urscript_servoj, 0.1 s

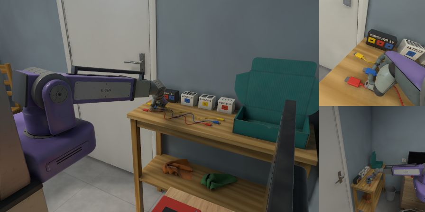R joints 7 76 89 34 -44 -17, 710 30 6, 0 41 -91, 100 -1 0, 0, tips 18 33 105, 19 60 104, 7 33 70, -8 29 64, -17 31 57. Torso joints 622. Base. Camera -327 -650 531, 79 49 -38, 52 -85 -1
servoj([0.1187, 1.3262, 0.089, 0.5988, -0.7665, -0.2881])
rq_move(255)
set_thumb([0.018, 0.033, 0.105])
set_index([0.019, 0.060, 0.104])
set_middle([0.007, 0.033, 0.070])
set_ring([-0.008, 0.029, 0.064])
set_little([-0.017, 0.031, 0.057])
set_torso([0.622])
set_base([0.000, 0.000, 0.0000])

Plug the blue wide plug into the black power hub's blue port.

servoj([0.0943, 1.3383, 0.073, 0.4885, -0.6951, -0.0769])
rq_move(254)
set_thumb([0.018, 0.037, 0.102])
set_index([0.020, 0.054, 0.101])
set_ring([-0.008, 0.029, 0.063])
set_little([-0.016, 0.031, 0.057])
